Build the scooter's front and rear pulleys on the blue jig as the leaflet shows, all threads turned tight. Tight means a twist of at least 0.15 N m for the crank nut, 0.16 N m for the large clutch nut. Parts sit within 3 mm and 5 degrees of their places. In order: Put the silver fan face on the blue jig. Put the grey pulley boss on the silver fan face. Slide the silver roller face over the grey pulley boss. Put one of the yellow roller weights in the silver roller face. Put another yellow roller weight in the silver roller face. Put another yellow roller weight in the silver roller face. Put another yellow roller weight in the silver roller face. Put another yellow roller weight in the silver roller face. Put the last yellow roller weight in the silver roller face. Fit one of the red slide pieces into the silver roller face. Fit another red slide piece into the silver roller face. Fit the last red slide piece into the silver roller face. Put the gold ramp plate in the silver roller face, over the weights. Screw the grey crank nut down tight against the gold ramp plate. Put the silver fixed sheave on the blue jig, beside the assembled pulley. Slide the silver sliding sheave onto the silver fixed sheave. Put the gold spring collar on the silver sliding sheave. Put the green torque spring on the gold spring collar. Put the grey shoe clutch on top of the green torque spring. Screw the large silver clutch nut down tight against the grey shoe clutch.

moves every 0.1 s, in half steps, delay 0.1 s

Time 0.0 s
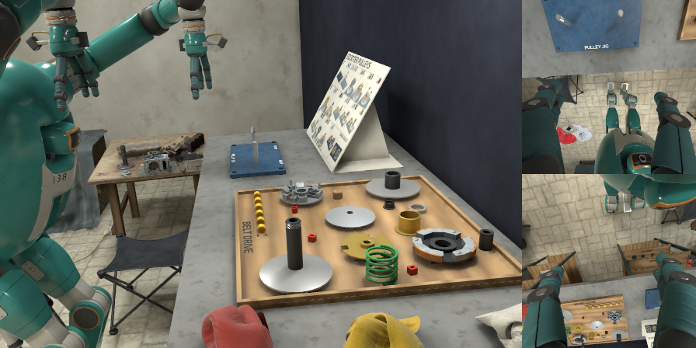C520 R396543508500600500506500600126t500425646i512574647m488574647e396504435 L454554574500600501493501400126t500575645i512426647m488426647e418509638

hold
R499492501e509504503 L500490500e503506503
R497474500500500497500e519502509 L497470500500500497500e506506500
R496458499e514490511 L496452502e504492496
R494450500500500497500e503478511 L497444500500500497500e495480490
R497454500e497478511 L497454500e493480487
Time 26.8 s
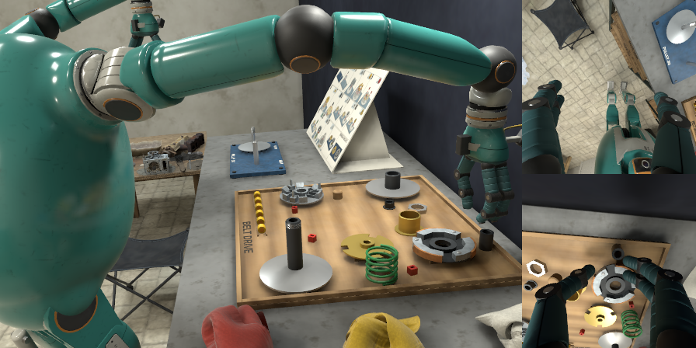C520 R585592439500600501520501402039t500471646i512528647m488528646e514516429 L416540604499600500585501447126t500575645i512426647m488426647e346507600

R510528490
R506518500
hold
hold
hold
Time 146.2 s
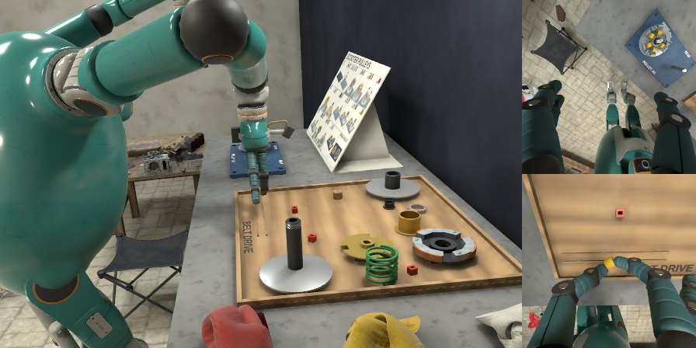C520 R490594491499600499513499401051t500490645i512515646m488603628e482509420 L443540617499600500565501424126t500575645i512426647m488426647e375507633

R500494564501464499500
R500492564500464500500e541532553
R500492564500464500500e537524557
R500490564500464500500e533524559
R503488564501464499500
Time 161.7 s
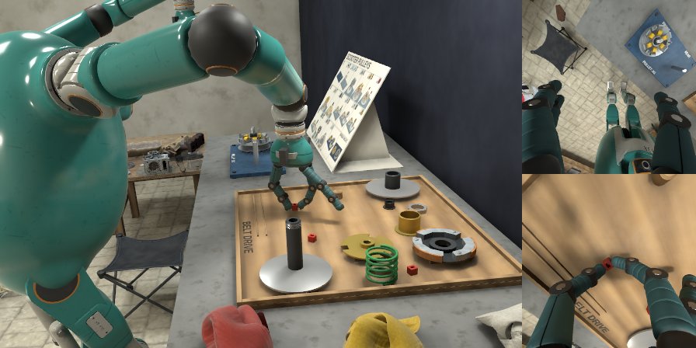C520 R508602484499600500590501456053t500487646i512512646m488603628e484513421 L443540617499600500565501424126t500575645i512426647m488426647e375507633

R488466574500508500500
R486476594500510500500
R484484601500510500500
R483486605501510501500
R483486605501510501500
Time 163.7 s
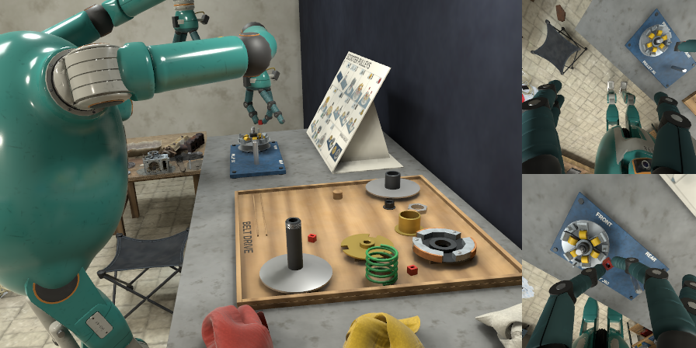C520 R491581594499600500569501427053t500487646i512511646m488603628e491528516 L443540617499600500565501424126t500575645i512426647m488426647e375507633

R488502580503508500500
R492512561503506500500
R495526540501506499500
R501532520
R502526507
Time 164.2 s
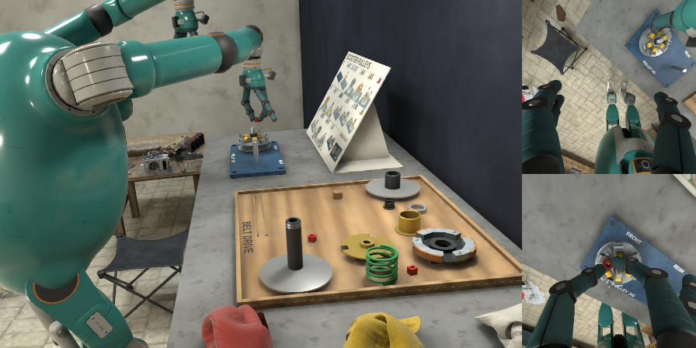C520 R488585611499600501564501423053t500487646i512511646m488603628e471528537 L443540617499600500565501424126t500575645i512426647m488426647e375507633

R501518501
hold
hold
hold
hold
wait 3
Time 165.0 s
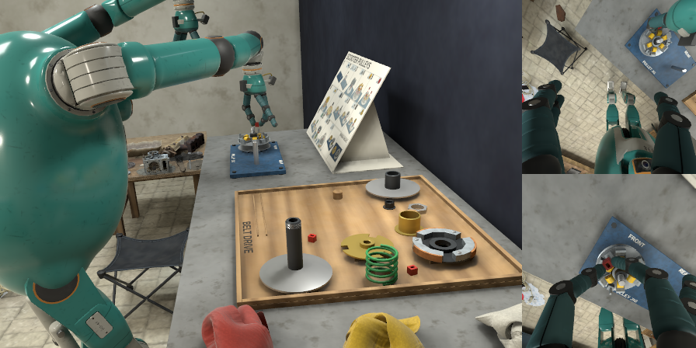C520 R488588611499600501564502423053t500487646i512511646m488603628e470530538 L443540617499600500565501424126t500575645i512426647m488426647e375507633

R501506501499502501500
R503512500500506503500
R500512500
R503510500
R501506501
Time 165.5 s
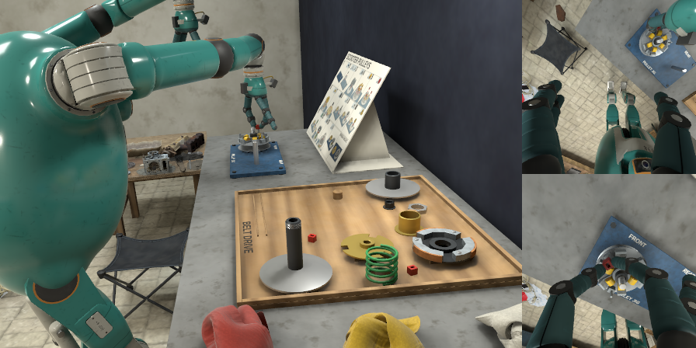C520 R488590611498600501562502421053t500487646i512511646m488603628e469531538 L443540617499600500565501424126t500575645i512426647m488426647e375507633

hold
hold
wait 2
R500506500
R500512500
R500510500
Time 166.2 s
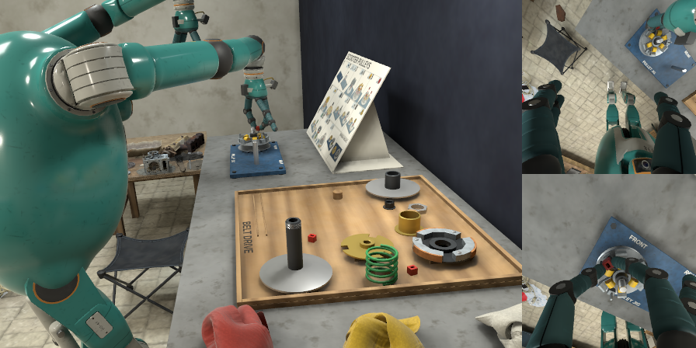C520 R489592611498600502562502421053t500487646i512511646m488603628e469531539 L443540617499600500565501424126t500575645i512426647m488426647e375507633

hold
hold
Rt500498499i500502499
hold
Rt500498499
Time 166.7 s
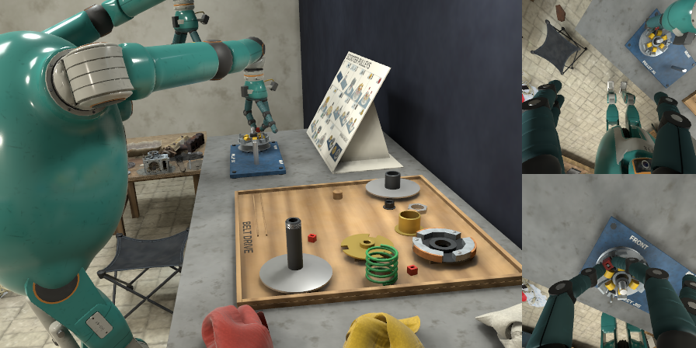C520 R489592611498600502562502421054t500486645i512512645m488603628e469532539 L443540617499600500565501424126t500575645i512426647m488426647e375507633

Rt500496500i500503501
Ri500502501
Rt500498501i500501501
hold
Rt500501500i500500501
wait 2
R499476499499502501500
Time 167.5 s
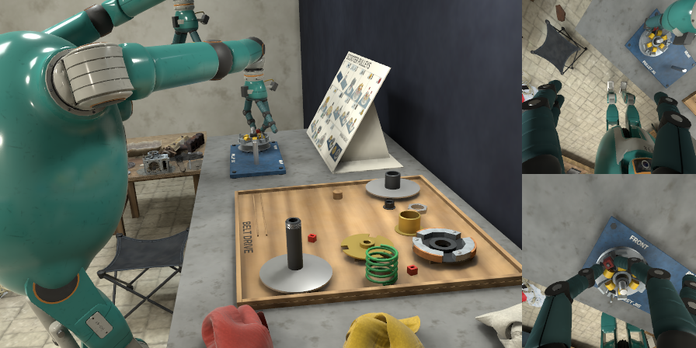C520 R489592611498600501562502421059t500483645i512515647m488603628e469532539 L443540617499600500565501424126t500575645i512426647m488426647e375507633

R501454496499504501500
R505446480500512500500
R506452456500520500500
R511472433500524500500
R513490419500526500500
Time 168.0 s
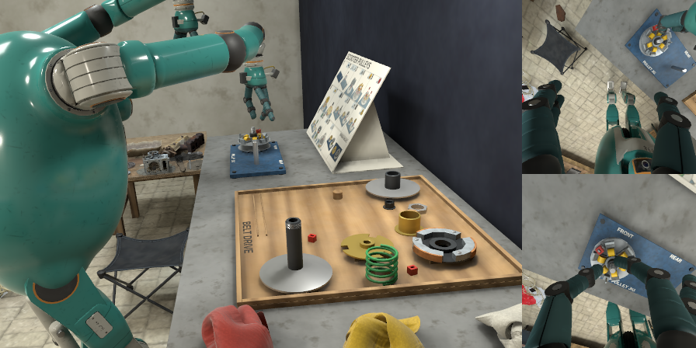C520 R490581605498600501552502415059t500483645i512515647m488603628e477527532 L443540617499600500565501424126t500575645i512426647m488426647e375507633

R513504411499528501500
R511510403499530501500
R513516399499532501500
R516516396499532501500
R517516398499532501500
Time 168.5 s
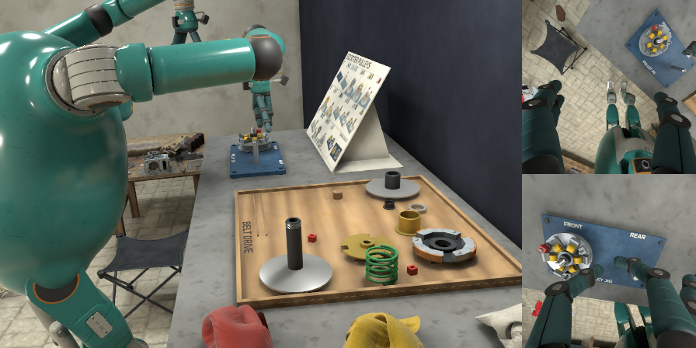C520 R494583578499600502526502403059t500483645i512515647m488603628e497529505 L443540617499600500565501424126t500575645i512426647m488426647e375507633

R516516399499532501500
R514514398499532501500
R516512399497532500500
R517512398497532500500
R517512398499532501500
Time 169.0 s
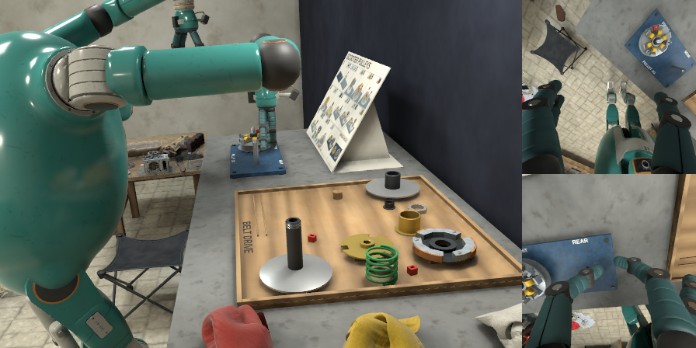C520 R498587550500600501495501400059t500483645i512515647m488603628e504530477 L443540617499600500565501424126t500575645i512426647m488426647e375507633

R517512398499532501500
R517510398499532501500
R517510398500532500500
R517510398500532500500
R517510398499532501500
